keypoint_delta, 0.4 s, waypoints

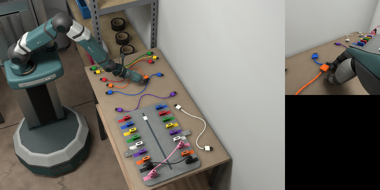R -7 1421 1336, 45 75 49, 75 -1 -66, 10, tips 16 29 124, 15 65 125, 7 44 75. Base. Camera 1434, 0 76 65, 100 0 0

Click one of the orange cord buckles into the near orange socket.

R528492533465517493477517493t498497501i500500500m500500500 B500500500
